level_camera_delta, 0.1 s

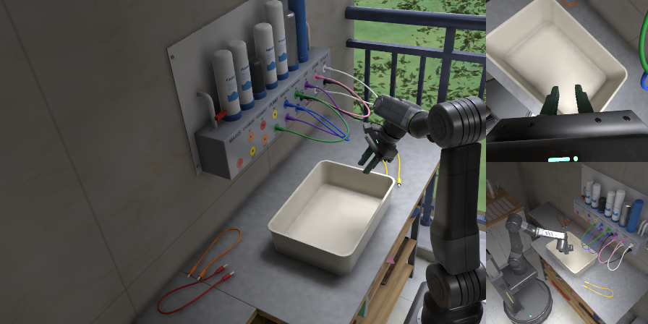R 277 948 1233, -51 86 7, -22 -20 95, 28. Base. Camera 1992, -8 58 81, 99 13 0

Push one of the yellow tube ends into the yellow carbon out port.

R536530541510477507500 B500500500
